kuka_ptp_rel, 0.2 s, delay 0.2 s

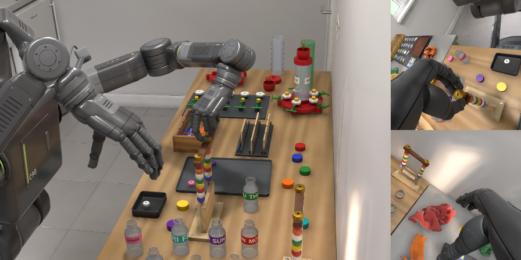R joints 134 59 -79 99 -87 103 -140, 437 -303 432, 0 0 -100, 100 0 0, 96, tips 15 -12 123, 21 106 124, 4 106 125, -13 107 122, -28 104 102. L joints 109 35 -89 69 135 -102 -86, 488 167 246, 1 0 -100, 63 78 0, 14, tips 16 -32 124, 23 -61 125, 6 -61 125, -10 -43 56, -22 -42 51. Torso joints 235. Base. Camera 745 -1081 914, -20 87 -46, 98 20 -5

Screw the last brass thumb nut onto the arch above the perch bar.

R: PTP_REL {A1 -0.04, A2 0.05, A3 -0.01, A4 0.01, A5 -0.01, A6 -0.04, A7 -0.03}
L: PTP_REL {A1 -0.02, A2 -0.05, A3 -0.01, A4 -0.04, A5 -0.01, A6 0.01, A7 -0.01}
L: GRIP(0.4)
L: SET_thumb({thumb_x -0.4, thumb_y 5.2, thumb_z 1.2})
L: SET_index({index_x -0.3, index_y -1.9, index_z 0.1})
L: SET_middle({middle_x 1.0, middle_y -2.5, middle_z 0.7})
